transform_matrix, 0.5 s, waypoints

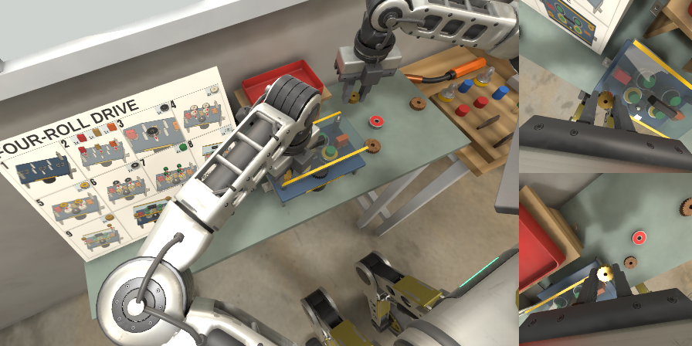R 494 -126 143, 1 0 -100, -41 -91 0, 26. L 416 112 130, 1 0 -100, 25 -97 0, 26. Camera 211 267 624, 42 -20 -89, -51 -86 -4
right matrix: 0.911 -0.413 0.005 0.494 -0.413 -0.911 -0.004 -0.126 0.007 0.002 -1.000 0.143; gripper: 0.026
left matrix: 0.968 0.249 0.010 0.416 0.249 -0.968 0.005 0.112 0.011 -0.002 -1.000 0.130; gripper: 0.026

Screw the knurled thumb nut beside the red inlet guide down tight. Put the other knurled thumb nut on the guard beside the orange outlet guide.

right matrix: 0.978 -0.206 0.003 0.481 -0.206 -0.978 0.003 -0.081 0.002 -0.004 -1.000 0.142; gripper: 0.000
left matrix: 0.968 0.249 0.010 0.416 0.249 -0.968 0.005 0.111 0.010 -0.002 -1.000 0.130; gripper: 0.000
